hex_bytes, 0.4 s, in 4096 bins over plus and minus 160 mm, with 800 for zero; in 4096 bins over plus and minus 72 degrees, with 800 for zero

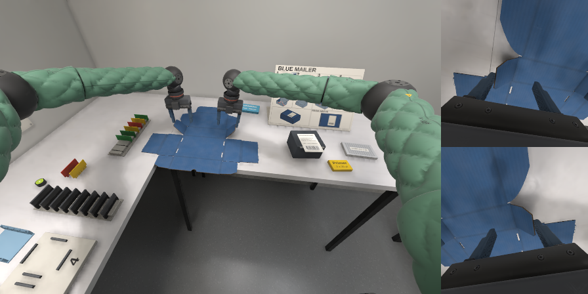R 36 519 725, -8 100 -5, 99 8 -14, 79. L -190 519 754, 7 99 -7, 99 -8 -11, 79. Base. Head -7 42. Camera 1389, 0 68 73, 100 0 0

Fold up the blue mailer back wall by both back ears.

81269D78A9B576982DAD481797977D64A75E7D4AC8800800800800800
